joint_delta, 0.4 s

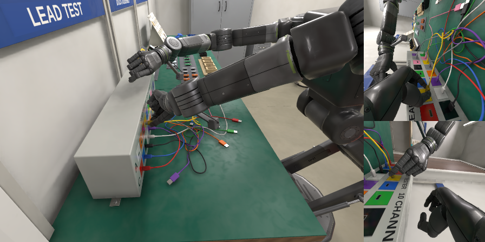R joints 86 20 -79 64 132 -15 -111, 727 38 195, 84 33 -42, -17 91 37, 6, tips 17 31 106, 18 62 108, 6 43 74, -10 40 66, -21 39 59. L joints 120 31 -141 82 23 19 31, 649 128 99, 67 -13 -73, 10 99 -9, 2, tips 18 -36 124, 16 -60 126, 7 -45 63, -10 -43 55, -22 -42 51. Torso joints 221. Base. Camera 572 622 431, -2 -83 -56, -100 4 -2

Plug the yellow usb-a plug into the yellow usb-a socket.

R496497504495501497495499t500499500i500500500m500500500r500500500l500500500 L476502523466447527531498t499472488i505530486m500500500r500500500l501501500 T501 B500500500
